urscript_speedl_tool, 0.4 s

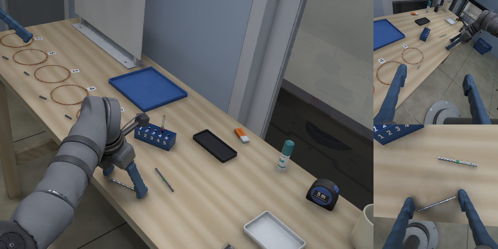R -56 752 764, 21 94 28, 80 0 -60, 97. L -391 550 1027, 74 57 -36, -30 -21 -93, 124. Camera 770, 8 59 80, 99 -13 0

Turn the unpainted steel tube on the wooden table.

speedl(in_tool([-0.004, 0.003, 0.000, -0.23, 0.00, 0.62]), a=5) # right
rq_move(78) # right
speedl(in_tool([0.000, 0.000, 0.000, 0.00, 0.00, 0.00]), a=5) # left
rq_move(0) # left
